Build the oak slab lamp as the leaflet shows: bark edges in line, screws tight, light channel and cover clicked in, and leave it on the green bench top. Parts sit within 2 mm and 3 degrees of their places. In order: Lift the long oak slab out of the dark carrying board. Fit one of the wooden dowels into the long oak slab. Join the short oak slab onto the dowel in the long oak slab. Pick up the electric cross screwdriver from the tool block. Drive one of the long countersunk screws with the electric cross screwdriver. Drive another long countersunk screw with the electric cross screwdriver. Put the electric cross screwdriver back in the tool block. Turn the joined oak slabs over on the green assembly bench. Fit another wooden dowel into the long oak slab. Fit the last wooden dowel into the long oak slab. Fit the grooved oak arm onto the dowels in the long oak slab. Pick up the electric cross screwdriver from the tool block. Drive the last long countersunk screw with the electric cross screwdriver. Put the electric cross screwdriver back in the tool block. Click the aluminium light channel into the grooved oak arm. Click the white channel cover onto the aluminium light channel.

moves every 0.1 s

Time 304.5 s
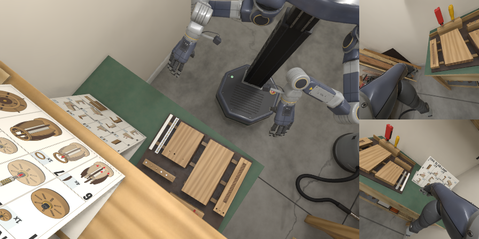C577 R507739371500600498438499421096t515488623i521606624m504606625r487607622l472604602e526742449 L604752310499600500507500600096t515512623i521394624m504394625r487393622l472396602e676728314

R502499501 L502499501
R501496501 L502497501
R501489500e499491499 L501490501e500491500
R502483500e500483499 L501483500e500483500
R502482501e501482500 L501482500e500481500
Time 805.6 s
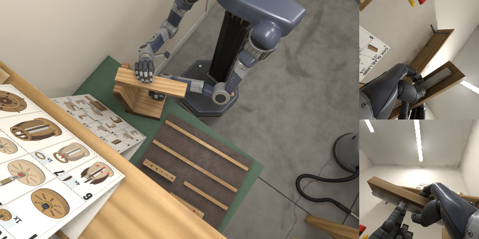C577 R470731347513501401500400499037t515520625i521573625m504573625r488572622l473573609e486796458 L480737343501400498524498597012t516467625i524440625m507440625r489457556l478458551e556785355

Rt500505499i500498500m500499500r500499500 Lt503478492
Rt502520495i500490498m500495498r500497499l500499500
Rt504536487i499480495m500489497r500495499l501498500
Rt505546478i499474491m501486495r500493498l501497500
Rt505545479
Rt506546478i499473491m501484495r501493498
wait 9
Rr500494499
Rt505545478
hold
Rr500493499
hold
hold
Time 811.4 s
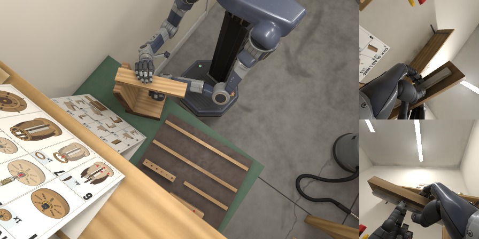C577 R470731346513501401500400499041t515520624i521575626m503575625r487575622l472575609e486796458 L480737343501400498524498597012t516467625i524440625m506440625r489457556l478458551e556785355

Rt500491500i500509500m501508500r500508500
Rt500494500i500503500m501503500r500504500
hold
Rt500501500
hold
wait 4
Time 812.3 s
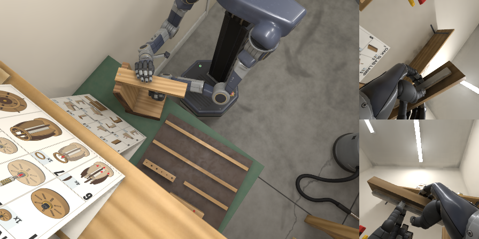C577 R470731347513500401500400500054t515512624i521582626m504581626r487582622l472584609e486796458 L480737343501400498524498597012t516467625i524440625m506440625r489457556l478458551e556785355

Re496498502
R501500503
R500499508
R500499513 L501500501
R499499518
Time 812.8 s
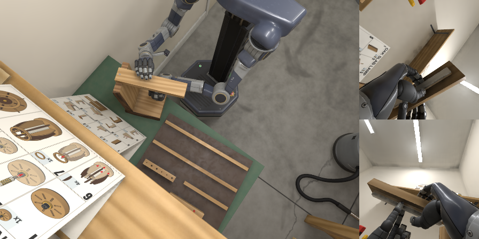C577 R469731351513500401500400500054t515512624i521582626m504581626r487582622l472584609e487796461 L480737343501400498524498597012t516467625i524440626m506439625r489457556l478458551e556785355

R499500523 L501501500
R498500525 L501502500
R498499523
R499499520
R499499514
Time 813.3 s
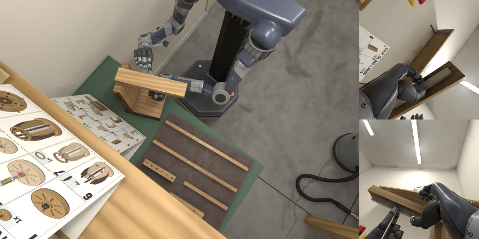C577 R468731362513500401500400500054t515512624i521582626m504581626r487582622l472584609e494798466 L480737343501400498524498597012t516467625i524440626m506439625r489457556l478458551e556785355

R500500509
R501500504
R501499502
hold
hold
R501500503 L501501500t501483495i498509497m500506498
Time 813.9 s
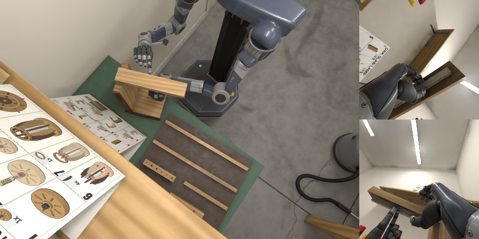C577 R468731364513500401500400500054t515512624i521582626m504581626r487582622l472584609e496799467 L480737343501400498524498597012t516467625i524440626m506439625r489457556l478458551e556785355

R500500507 L501500500t500494498i499503499m500502499
R500499512e504501505 Lt500501500i500499500m500499500
R499499516 Lt500502500i500498500m500498500
R499499519 L501499501t500503500i500497500m500497500
R499500518 Lt500504500i500496500m500496500
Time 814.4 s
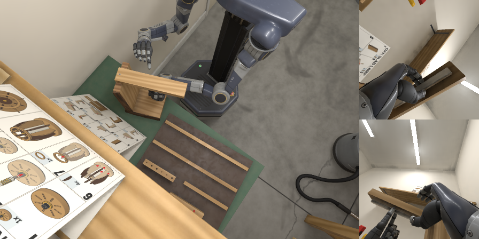C577 R467731371513500401500400500054t515512624i521582626m504581626r487582622l472584609e500799468 L480737343501400498524498597017t516470625i524438626m506437625r489457556l478458551e556785355

R500500514 L502502500t500508500i500492500m500493500r500500503l501502503
R501499509 L502505500t500506500r500501504l501503504
R501499504 L502510500r501502507l500501504
L503513500i500499500l501502503
L509514500t499500500r500500503l501502503
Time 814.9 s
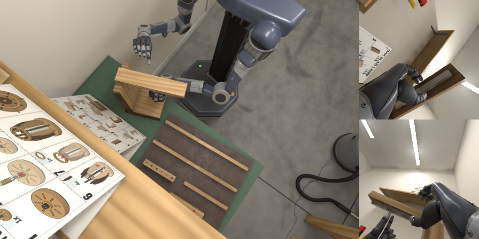C577 R466731375513500401500400500054t515512624i521582626m504581626r487582622l472584609e503800468 L480741343501400498524498597031t516476625i524430626m506430625r490459562l478460555e556786356

R501500501 L517514499r500500502l501501503
L527511498r500500502
L536507496
R502499500 L544504495r500500502l500500501
L549502495l500500501
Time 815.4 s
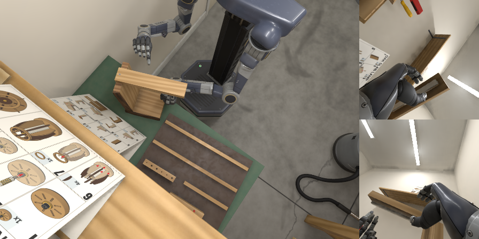C577 R466731375513500401500400500054t515512624i521582626m504581626r487582622l472584609e504800468 L495746341500400497524497597031t515476625i524430626m506430625r490459565l479461558e573793358

L548501496
L544501496e545516550
L541500496499500501500e533513577
L537499497e516505592
L533500497e505496580
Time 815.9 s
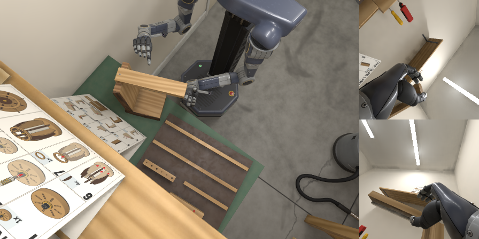C577 R467731375513500401500400500054t515512624i521582626m504581626r487582622l472584609e504800468 L518746339502400498524498597031t515476625i524430626m506430625r490459566l479461559e593800392

L525502498e504493549
L518502498e505495523
L511501498e504498508
L504500499500499500500
hold
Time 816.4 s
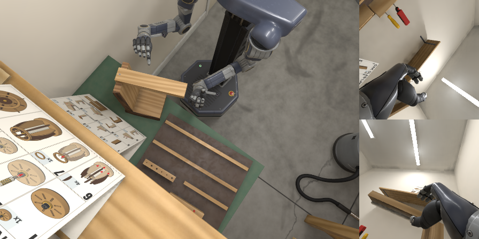C577 R466731375513500401500400500054t515512624i521582626m504581626r487582622l472584609e503800468 L526747338501400498524498597031t515476625i524430626m506430625r490459566l479461559e594798406

hold
hold
hold
hold
hold
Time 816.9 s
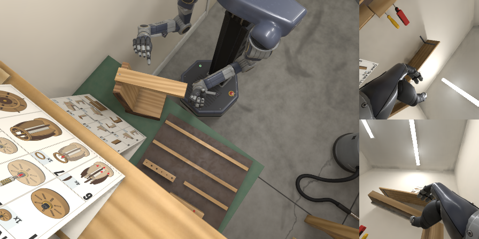C577 R466731375513500401500400500054t515512624i521582626m504581626r487582622l472584609e503800468 L526747338501400498524498597031t515476625i524430626m506430625r490459566l479461559e594798406

hold
hold
hold
